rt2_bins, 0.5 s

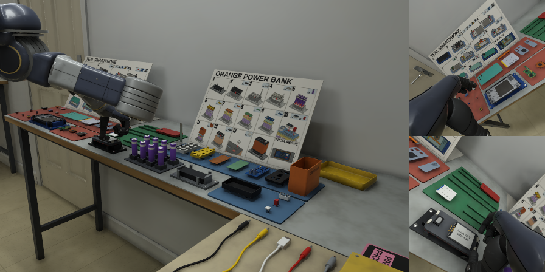R 375 -141 39, 0 0 -100, 100 0 0, 23, tips 17 21 106, 16 73 107, 6 44 75, -10 40 66, -21 39 59. L 268 392 236, 0 0 -100, -100 0 0, 96, tips 15 12 123, 21 -106 124, 4 -106 125, -13 -107 122, -28 -104 102. Base. Camera -256 -1059 385, 74 61 -29, 64 -76 3

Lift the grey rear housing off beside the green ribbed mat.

0 127 161 138 127 127 128 193 128 128 128 128 128 128 128 128 128 128 128 128 128 128 128 128 129 128 128 128 128 0 128 128 128 128 128 128 128 128 128 128 128 128 128 128 128 128 128 128
